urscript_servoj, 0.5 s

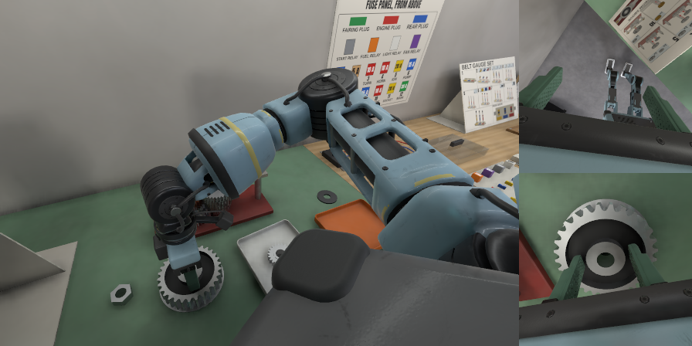R joints 127 47 -116 116 -90 72 8, 442 -220 37, 1 -1 -100, -87 50 -1, 61. L joints 5 144 44 95 141 -94 37, 425 261 398, 0 0 -100, 0 -100 0, 110. Torso joints 427. Base. Head -54 36. Camera 155 -71 492, 48 -65 -58, -81 -59 0
servoj([2.2177, 0.8145, -2.0196, 2.0314, -1.5691, 1.2555, 0.1383]) # right
rq_move(114) # right
servoj([0.0869, 2.5156, 0.7609, 1.6526, 2.4580, -1.6486, 0.6514]) # left
rq_move(0) # left
set_torso([0.427])
set_base([0.000, 0.000, 0.0000])
set_head([-0.9372, 0.6235])

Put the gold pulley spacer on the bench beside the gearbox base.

servoj([2.3301, 0.9119, -1.9438, 1.9648, -1.4336, 1.4026, -0.0419]) # right
rq_move(142) # right
servoj([0.0864, 2.5159, 0.7609, 1.6516, 2.4579, -1.6488, 0.6509]) # left
set_base([0.000, 0.000, -0.0001])
set_head([-0.9356, 0.6238])
